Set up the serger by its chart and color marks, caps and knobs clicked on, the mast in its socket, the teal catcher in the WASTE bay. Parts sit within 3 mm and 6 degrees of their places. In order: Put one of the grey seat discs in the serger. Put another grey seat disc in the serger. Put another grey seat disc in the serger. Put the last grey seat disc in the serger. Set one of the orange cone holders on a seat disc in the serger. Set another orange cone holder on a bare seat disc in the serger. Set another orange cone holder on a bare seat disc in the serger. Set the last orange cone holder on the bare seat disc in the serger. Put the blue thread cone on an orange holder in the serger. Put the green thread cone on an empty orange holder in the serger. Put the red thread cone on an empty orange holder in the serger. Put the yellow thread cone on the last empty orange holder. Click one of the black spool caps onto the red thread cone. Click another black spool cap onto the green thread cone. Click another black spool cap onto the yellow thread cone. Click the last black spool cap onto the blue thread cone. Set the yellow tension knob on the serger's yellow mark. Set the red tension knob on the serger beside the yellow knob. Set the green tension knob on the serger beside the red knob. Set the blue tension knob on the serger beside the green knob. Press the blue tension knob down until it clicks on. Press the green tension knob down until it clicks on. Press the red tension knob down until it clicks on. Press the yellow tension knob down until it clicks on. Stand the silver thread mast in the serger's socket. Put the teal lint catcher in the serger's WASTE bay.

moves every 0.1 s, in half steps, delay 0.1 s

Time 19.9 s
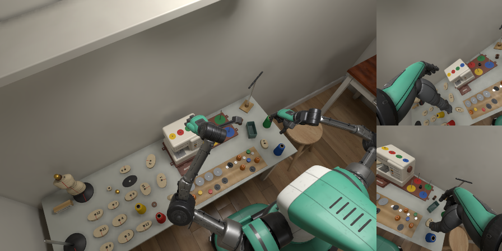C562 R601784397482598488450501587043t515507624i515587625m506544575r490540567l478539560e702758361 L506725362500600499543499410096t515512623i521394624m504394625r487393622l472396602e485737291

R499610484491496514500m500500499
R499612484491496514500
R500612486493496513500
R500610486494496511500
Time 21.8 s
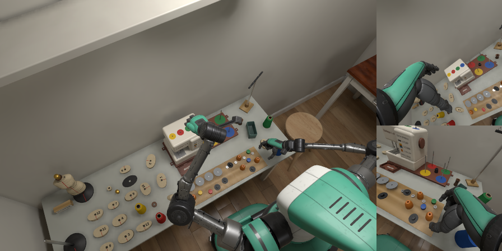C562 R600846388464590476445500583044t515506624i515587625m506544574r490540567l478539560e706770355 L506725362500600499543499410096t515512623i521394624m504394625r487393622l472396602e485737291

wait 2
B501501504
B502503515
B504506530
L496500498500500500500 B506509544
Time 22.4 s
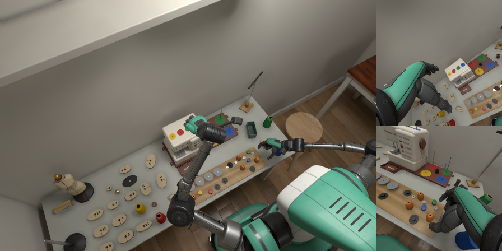C562 R598845389464590476443500582044t515506624i515587625m506544574r490540567l478539560e704770357 L505724360500600499545499411096t515512623i521394624m504394625r487393622l472396602e484737289

L493500498 B508512556
B510514565
B510515570
B510515571
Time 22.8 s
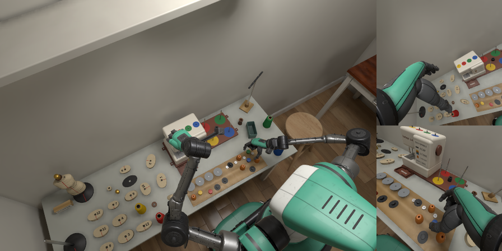C562 R575845387469590470431500572044t515506624i515587625m506544574r490540567l478539560e685770373 L487724344500600499559499419096t515512623i521394624m504394625r487393622l472396602e479737271

B509515567
B508513560
B507510549
B505507536
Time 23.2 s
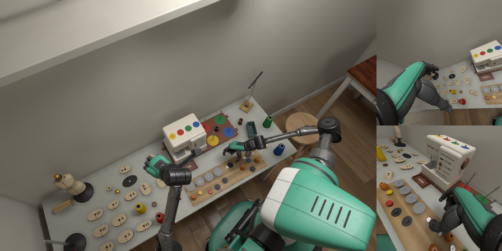C562 R549845381475590465419500559044t515506624i515587625m506544574r490540567l478539560e657770388 L470725323500600499572499431096t515512623i521394624m504394625r487393622l472396602e476737246

B503504520
hold
hold
hold
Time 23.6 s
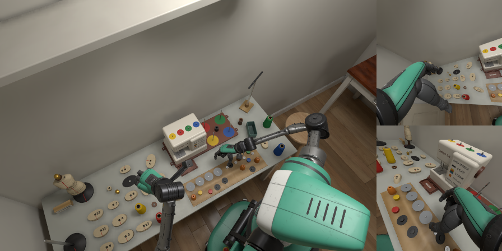C562 R536845376478590463414500551044t515506624i515587625m506544574r490540567l478539560e647770392 L463725311501600500578499438096t515512623i521394624m504394625r487393622l472396602e476737238

hold
hold
R496520498
R496542498
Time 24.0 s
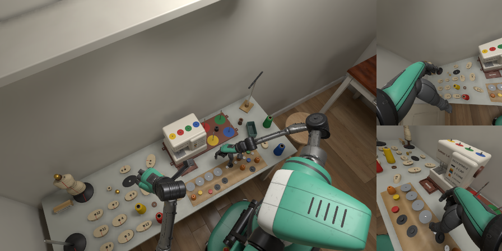C562 R537845376478590463414500551044t515506624i515587625m506544574r490540567l478539560e647770392 L464725311500600499578499438096t515512623i521394624m504394625r487393622l472396602e476737238

R496548496500498500500
R495542494
R496526496
hold
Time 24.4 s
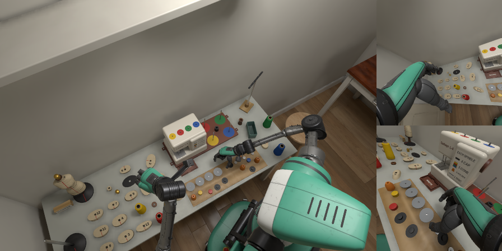C562 R536855375478590463414500551044t515506624i515587625m506544574r490540567l478539560e644775392 L464724311500600499578499438096t515512623i521394624m504394625r487393622l472396602e476737238

hold
hold
R496516493
R489538486
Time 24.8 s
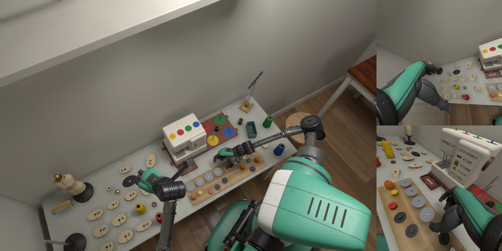C562 R536856375478590463414500551044t515506624i515587625m506544574r490540567l478539560e644776392 L464724311500600499578499438096t515512623i521394624m504394625r487393622l472396602e476737238

R485554478501500499500
R485560476
R488554478
R491540484
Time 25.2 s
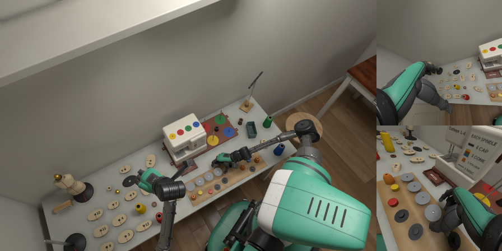C562 R533866371479591463414501551044t515506624i515587625m506544574r490540567l478539560e639784391 L463725311500600499578499438096t515512623i521394624m504394625r487393622l472396602e476737238

R495520491
hold
hold
hold
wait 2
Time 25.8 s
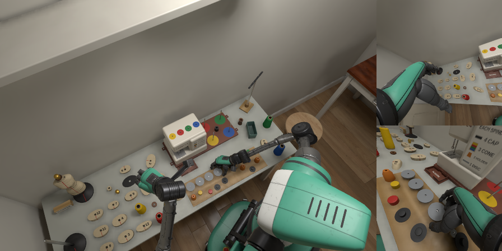C562 R532872369479591463414500551044t515506624i515587625m506544574r490540567l478539560e637788390 L464725311500600499578499438096t515512623i521394624m504394625r487393622l472396602e476737238

R501500499
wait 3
Rt500506500i500494500
Rt500511500i500488500
Rt500512500i500487500
Rt500510500i500488500
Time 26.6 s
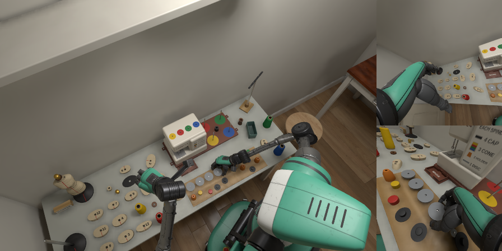C562 R532872369479591463414500551033t516513624i515578625m506544574r490540567l478539560e637788390 L464725311500600499578499438096t515512623i521394624m504394625r487393622l472396602e476737238

Rt500499500i500499500r500500499
Rt500503499i501495499m500500499r500500498l501500499
Rt500507499i501492499m500500497r500500497l501500497
Rr500500497
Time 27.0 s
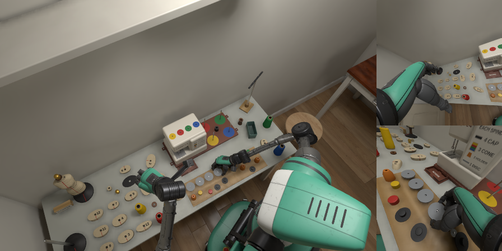C562 R532872369479591463414500551031t515514624i515576625m506544573r490540565l479539559e637788390 L464725311500600499578499438096t515512623i521394624m504394625r487393622l472396602e476737238

R499486501t500510499i500491499m500500497r500500497l501500497
R496464507m500500497r500500497
R492438521500502500500t501510499m500500497r500500497l500500498
R495420541500508500500m500500497r500500497l500500498
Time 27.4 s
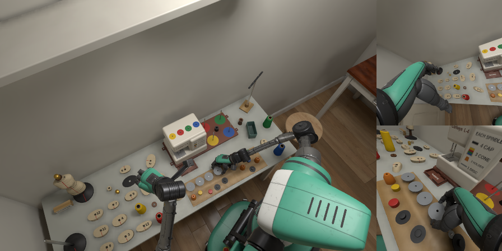C562 R531867370479591464414500551030t515515624i515575625m506544569r490540562l479539556e638787391 L464725311500600499578499438096t515512623i521394624m504394625r487393622l472396602e476737238

R505418561500512500500
R523428574500516500500m500500497r500501497l500501498
R539444585500518500500
R548460589500518500500m500500497l500501498
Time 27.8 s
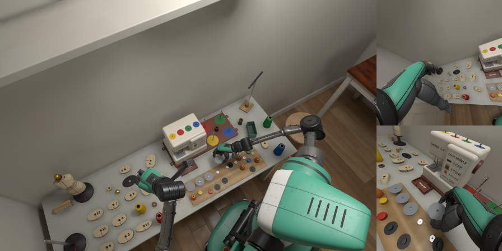C562 R534851384475591466420500559030t515515624i515575625m506544566r491541558l479540553e643776392 L463725311500600499578499438096t515512623i521394624m504394625r487393622l472396602e476737238

R547468596500520500500m500501498r499501498
R540472600500522500500
R521468601500522500500
R501462600500522500500m500501499r500502499l500501499
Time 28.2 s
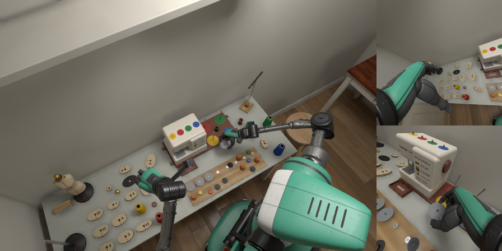C562 R543844405470591470430500571031t515515624i515575625m506545563r490542556l479541552e651766390 L464724311500600499578499438096t515512623i521394624m504394625r487393622l472396602e476737238

R480456598500522500500
R462454591500522500500
R447452583501522499500e451518521
R436454577501520499500e436520525
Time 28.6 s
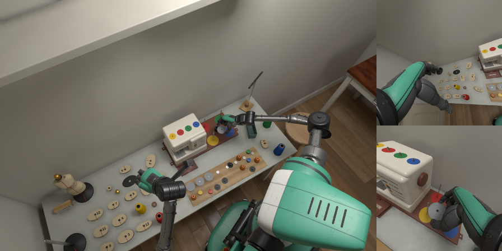C562 R537834425466590475442501581031t515515624i515575625m506546563r490543556l478542551e648767392 L464724311500600499578499438096t515512623i521394624m504394625r487393622l472396602e476737238

R427462572503520500500e426524523
R423476564501518501500e417528520
R426498556501514501500
R437528543501510499500
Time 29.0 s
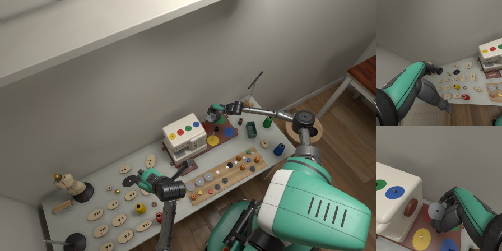C562 R521827441462590479453501588031t515515624i515575625m506546562r490543556l478542551e632772397 L464725311500600499578499438096t515512623i521394624m504394625r487393622l472396602e476737238

R455546528501508499500
R477554514
R491544505503502500500
R497522500
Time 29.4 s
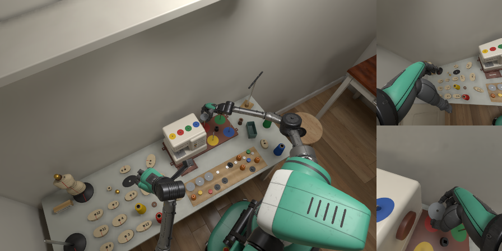C562 R513835446462591480457502590031t515515624i515575625m506546562r490543556l478542551e619778397 L463725311500600499578499438096t515512623i521394624m504394625r487393622l472396602e476737238

hold
hold
hold
R506510500501500501500
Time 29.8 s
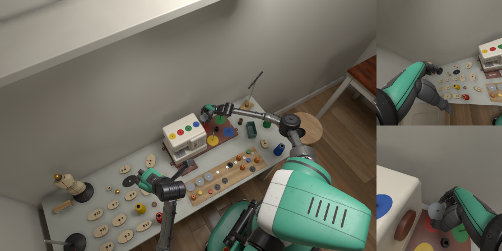C562 R512838446462591482457501590031t515515624i515575625m506546562r490543556l478542551e618779397 L464724311500600499578499438096t515512623i521394624m504394625r487393622l472396602e476737238

R508520500501500504500
R507522502
R503520503
R499538499
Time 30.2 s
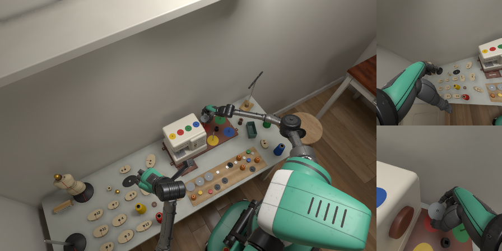C562 R514841446461590482457499590031t515515624i515576625m506546562r490543556l478542551e619780397 L464725311500600499578499438096t515512623i521394624m504394625r487393622l472396602e476737238

R499556499
R499574499
R500584497e472528491
R500580497
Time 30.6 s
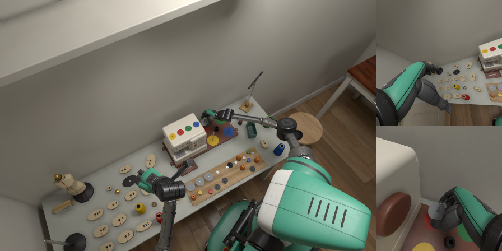C562 R513855446461590482457500590031t515515624i515576625m506546562r490543556l478542551e616785395 L464725311500600499578499438096t515512623i521394624m504394625r487393622l472396602e476737238

R499566499
R499548499t500509499i501490498
R499532499
R501516499
